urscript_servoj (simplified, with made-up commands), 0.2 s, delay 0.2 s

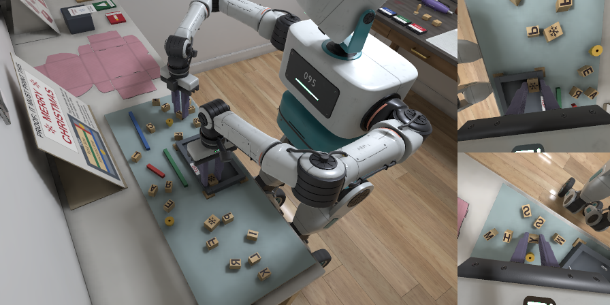R joints 99 70 -104 117 -90 84 21, 392 -321 836, 0 0 -100, -44 90 0, 27. L joints 99 11 -102 93 -82 79 -7, 425 -5 844, 0 0 -100, 100 6 0, 34. Torso joints 288. Base. Camera 692 503 1626, -35 -56 -75, -88 47 7
right: servoj([1.7280, 1.2189, -1.8137, 2.0485, -1.5681, 1.4636, 0.3713])
right: rq_move(201)
left: servoj([1.7279, 0.1985, -1.7858, 1.6274, -1.4271, 1.3791, -0.1165])
left: rq_move(187)
set_torso([0.288])
set_base([0.000, 0.000, 0.0000])

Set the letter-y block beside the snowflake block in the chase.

right: servoj([1.7451, 1.2190, -1.7975, 2.0504, -1.5486, 1.4896, 0.3720])
right: rq_move(208)
left: servoj([1.7402, 0.2023, -1.7756, 1.6331, -1.4163, 1.3907, -0.1195])
set_base([0.000, 0.000, -0.0002])
